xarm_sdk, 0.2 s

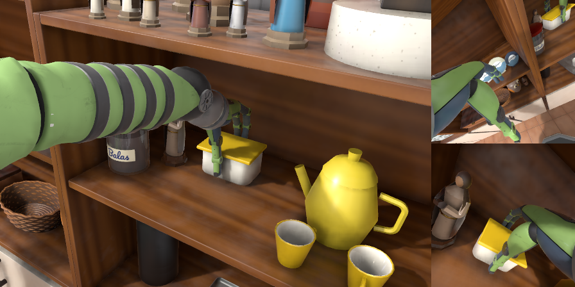R 753 -384 51, 34 -3 -94, 94 4 34, 93, tips 15 -10 146, 23 98 143, 7 99 143. L 441 -5 123, 0 0 -100, -100 0 0, 118, tips 15 27 141, 23 -110 144, 6 -110 144. Camera 165 -686 408, 77 44 -46, 52 -85 6
right.set_servo_cartesian([753.4, -383.8, 50.8, 160.3, 2.3, 91.6])
right.set_gripper_position(670)
right.move_thumb(15.2, -9.7, 146.1)
right.move_index(23.3, 98.1, 143.3)
right.move_middle(6.6, 98.8, 143.5)
left.set_servo_cartesian([441.1, -5.5, 122.8, 179.9, 0.1, -90.0])
left.set_gripper_position(850)
left.move_thumb(15.1, 27.5, 140.9)
left.move_index(23.2, -110.2, 143.8)
left.move_middle(6.1, -110.3, 143.7)

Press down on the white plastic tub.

right.set_servo_cartesian([753.7, -384.1, 52.4, 160.3, 2.3, 91.6])
right.set_gripper_position(510)
right.move_thumb(15.2, 2.3, 147.1)
right.move_index(22.3, 86.1, 143.3)
right.move_middle(5.6, 89.8, 142.5)
left.set_servo_cartesian([441.1, -5.4, 122.7, 180.0, 0.0, -90.0])
